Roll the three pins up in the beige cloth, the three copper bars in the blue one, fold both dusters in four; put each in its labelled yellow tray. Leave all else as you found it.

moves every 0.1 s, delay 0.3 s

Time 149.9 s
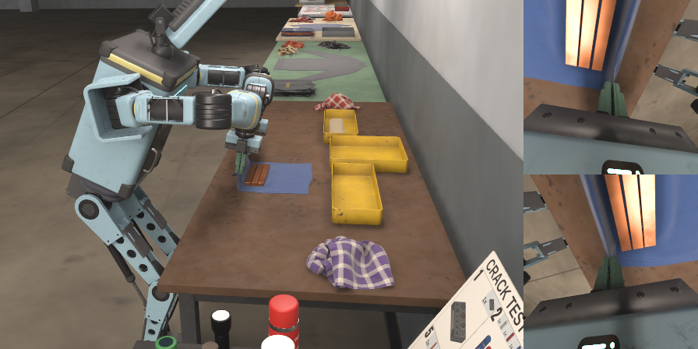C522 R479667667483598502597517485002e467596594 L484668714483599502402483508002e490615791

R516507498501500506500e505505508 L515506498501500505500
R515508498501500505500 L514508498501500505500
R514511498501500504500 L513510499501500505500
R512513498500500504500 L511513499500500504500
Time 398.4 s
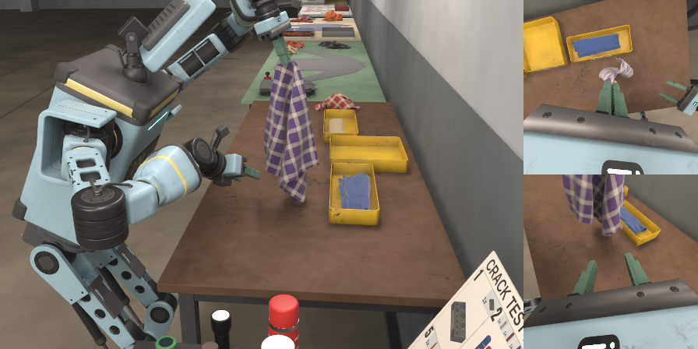C522 R490636579558550565581471449050e424613474 L516573629534594496452513413002e475559696

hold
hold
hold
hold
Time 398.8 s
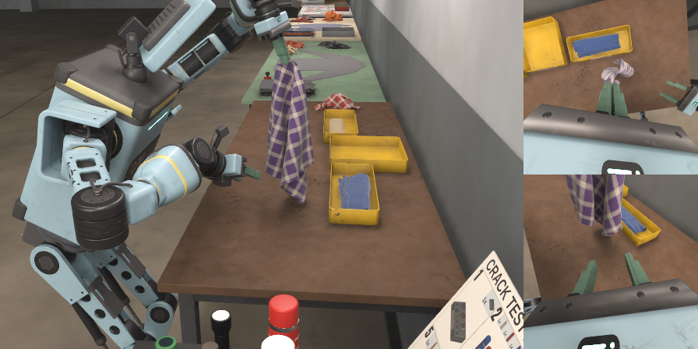C522 R490636579558550565581471449050e424613474 L516573629534594496452513413002e475559696

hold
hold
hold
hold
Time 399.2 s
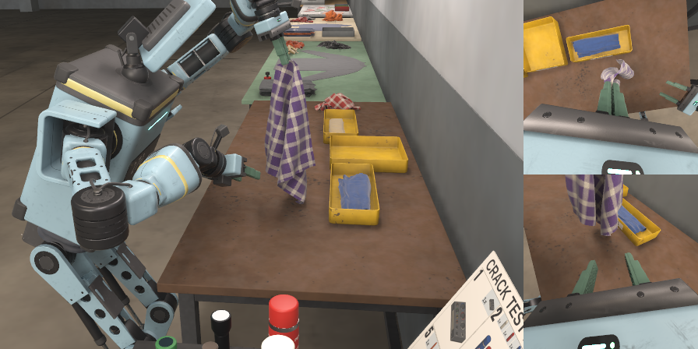C522 R490636579558550565581471449050e424613474 L516573629534594496452513413002e475559696

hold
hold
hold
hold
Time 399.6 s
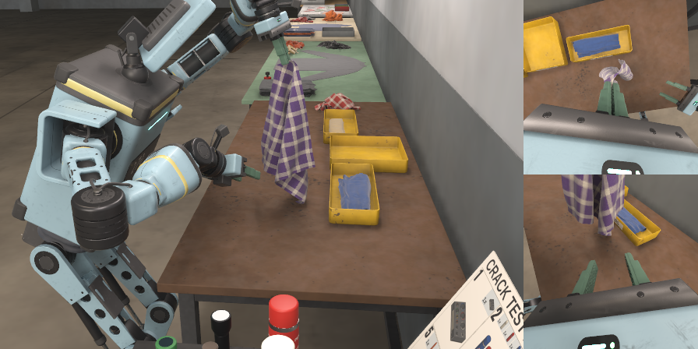C522 R490636579558550565581471449050e424613474 L516573629534594496452513413002e475559696

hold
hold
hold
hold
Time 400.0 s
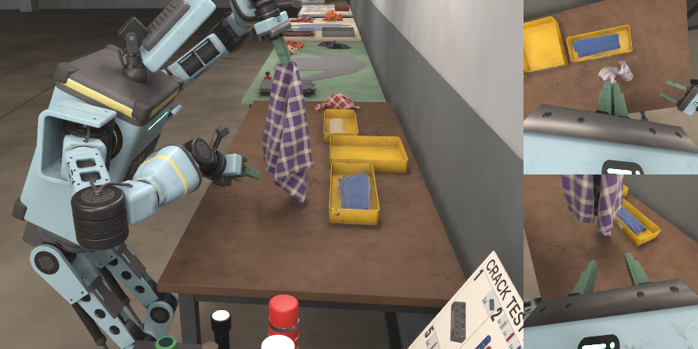C522 R490636579558550565581471449050e424613474 L516573629534594496452513413002e475559696

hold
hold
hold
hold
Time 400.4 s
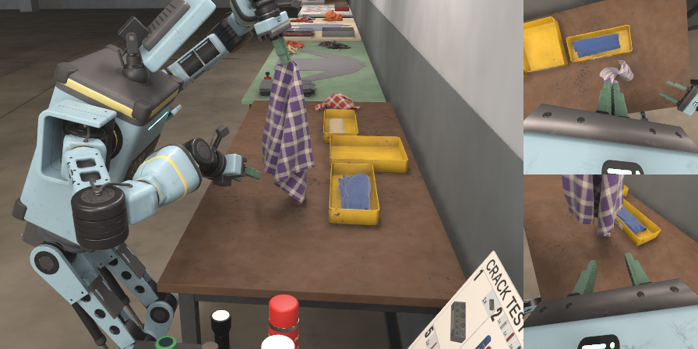C522 R490636579558550565581471449050e424613474 L516573629534594496452513413002e475559696

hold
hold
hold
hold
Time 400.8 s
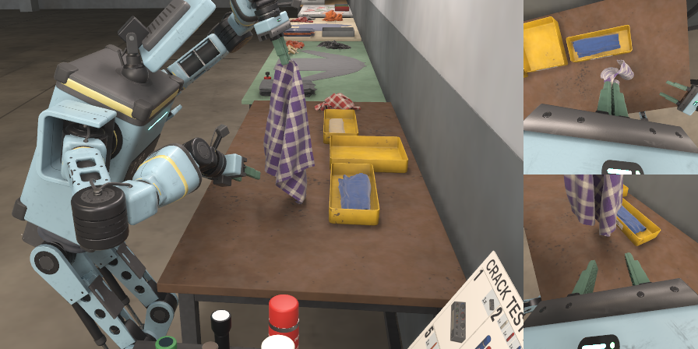C522 R490636579558550565581471449050e424613474 L516573629534594496452513413002e475559696

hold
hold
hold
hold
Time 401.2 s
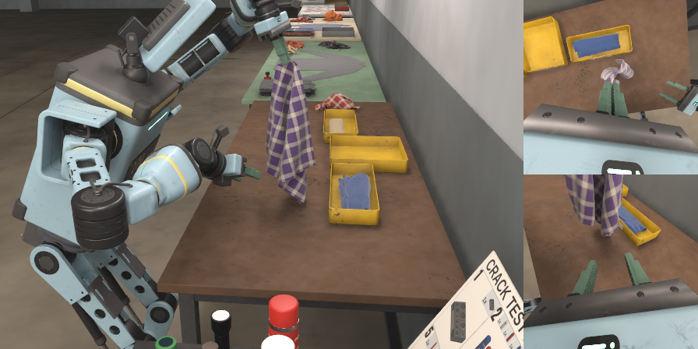C522 R490636579558550565581471449050e424613474 L516573629534594496452513413002e475559696

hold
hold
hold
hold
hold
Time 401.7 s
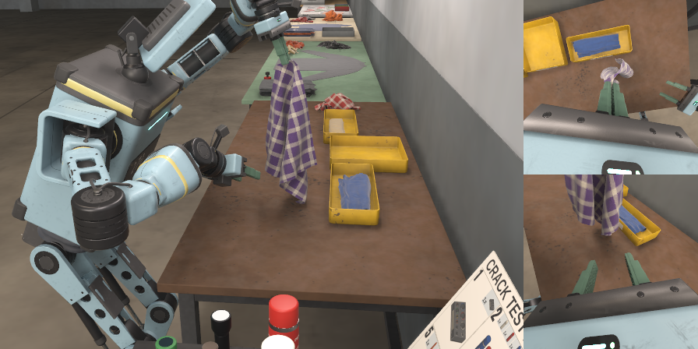C522 R490636579558550565581471449050e424613474 L516573629534594496452513413002e475559696

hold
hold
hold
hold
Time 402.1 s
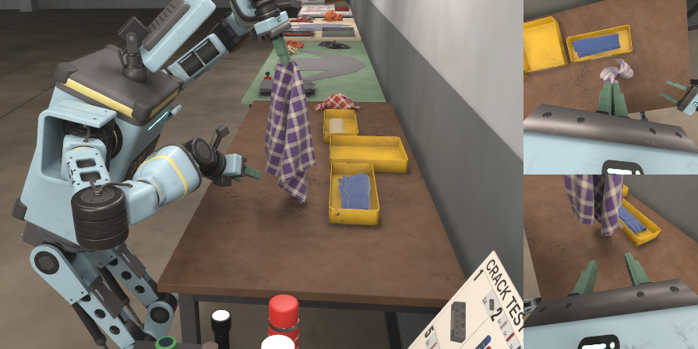C522 R490636579558550565581471449050e424613474 L516573629534594496452513413002e475559696

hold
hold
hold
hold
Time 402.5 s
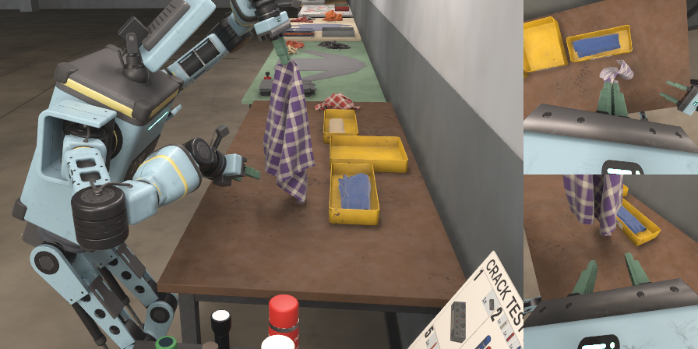C522 R490636579558550565581471449050e424613474 L516573629534594496452513413002e475559696

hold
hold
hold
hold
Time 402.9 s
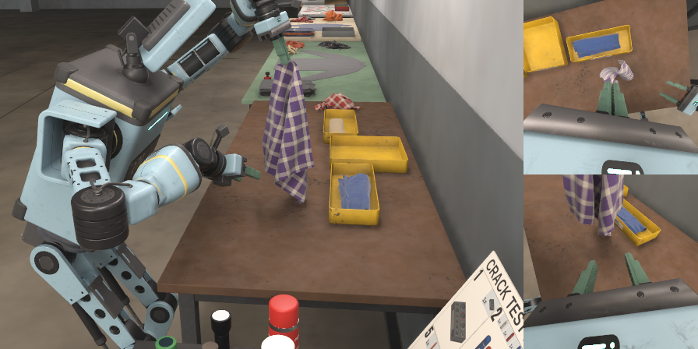C522 R490636579558550565581471449050e424613474 L516573629534594496452513413002e475559696

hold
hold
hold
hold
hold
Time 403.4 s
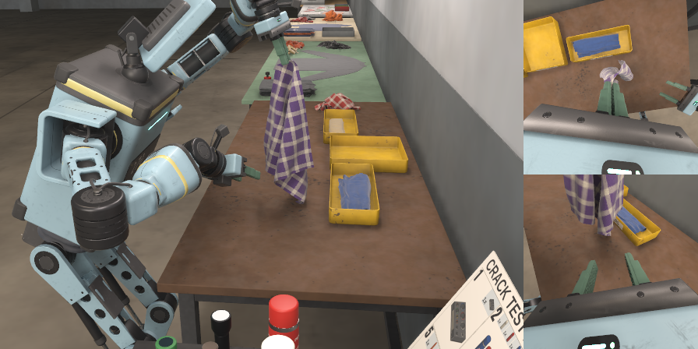C522 R490636579558550565581471449050e424613474 L516573629534594496452513413002e475559696

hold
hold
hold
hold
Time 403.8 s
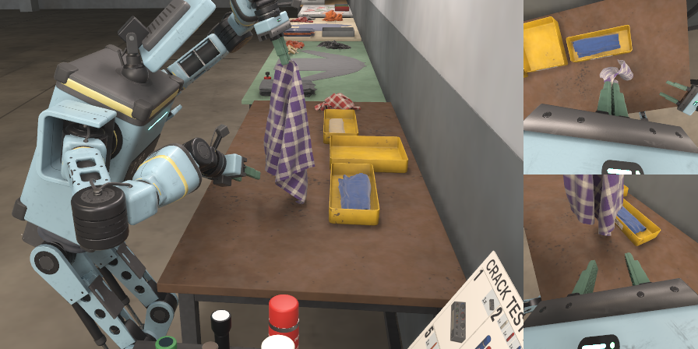C522 R490636579558550565581471449050e424613474 L516573629534594496452513413002e475559696

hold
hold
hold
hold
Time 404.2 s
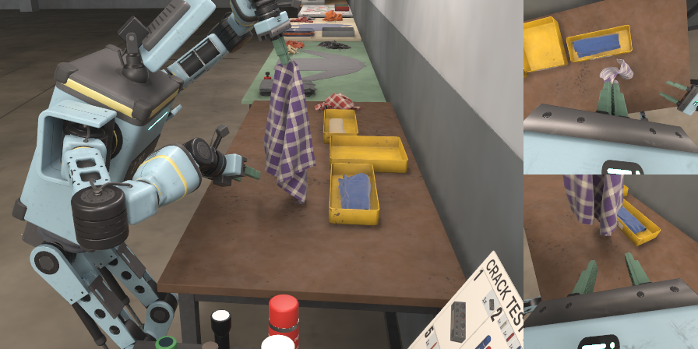C522 R490636579558550565581471449050e424613474 L516573629534594496452513413002e475559696

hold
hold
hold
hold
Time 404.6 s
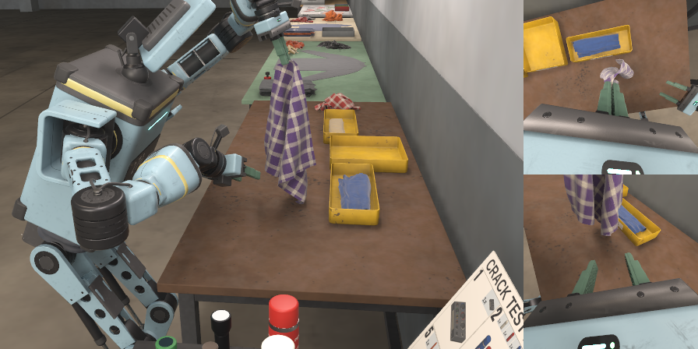C522 R490636579558550565581471449050e424613474 L516573629534594496452513413002e475559696

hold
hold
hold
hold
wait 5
